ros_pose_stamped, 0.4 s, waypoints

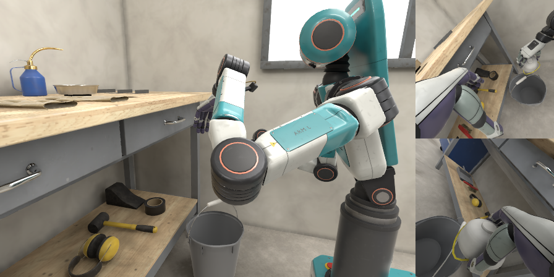R 499 -210 522, 28 1 -96, 74 64 22, 84, tips 15 -5 123, 21 95 122, 4 93 123, -12 96 120, -28 90 104. L 505 79 773, 0 0 -100, -77 64 0, 93, tips 15 10 122, 21 -103 119, 4 -105 123, -13 -106 119, -28 -101 98. Camera 311 804 932, 28 -93 -23, -96 -29 1
right_pose: {position: {x: 0.4992, y: -0.2100, z: 0.5216}, orientation: {x: 0.420, y: 0.897, z: 0.062, w: 0.126}}
right_gripper: {position: 0.0838}
right_thumb: {thumb_x: 0.0154, thumb_y: -0.0051, thumb_z: 0.1228}
right_index: {index_x: 0.0211, index_y: 0.0949, index_z: 0.1216}
right_middle: {middle_x: 0.0040, middle_y: 0.0926, middle_z: 0.1228}
right_ring: {ring_x: -0.0123, ring_y: 0.0958, ring_z: 0.1198}
right_little: {little_x: -0.0277, little_y: 0.0905, little_z: 0.1037}
left_pose: {position: {x: 0.5054, y: 0.0785, z: 0.7729}, orientation: {x: -0.424, y: 0.906, z: 0.001, w: 0.000}}
left_gripper: {position: 0.0931}
left_thumb: {thumb_x: 0.0150, thumb_y: 0.0097, thumb_z: 0.1220}
left_index: {index_x: 0.0213, index_y: -0.1034, index_z: 0.1191}
left_middle: {middle_x: 0.0040, middle_y: -0.1049, middle_z: 0.1229}
left_ring: {ring_x: -0.0126, ring_y: -0.1056, ring_z: 0.1194}
left_little: {little_x: -0.0284, little_y: -0.1015, little_z: 0.0984}

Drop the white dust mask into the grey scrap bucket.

right_pose: {position: {x: 0.4722, y: -0.1416, z: 0.4482}, orientation: {x: 0.372, y: 0.907, z: 0.046, w: 0.190}}
right_gripper: {position: 0.0667}
right_thumb: {thumb_x: 0.0164, thumb_y: 0.0113, thumb_z: 0.1240}
right_index: {index_x: 0.0209, index_y: 0.0858, index_z: 0.1231}
right_middle: {middle_x: 0.0040, middle_y: 0.0898, middle_z: 0.1239}
right_ring: {ring_x: -0.0123, ring_y: 0.0956, ring_z: 0.1198}
right_little: {little_x: -0.0277, little_y: 0.0895, little_z: 0.1037}
left_pose: {position: {x: 0.5052, y: 0.0788, z: 0.7728}, orientation: {x: -0.424, y: 0.906, z: 0.000, w: 0.000}}
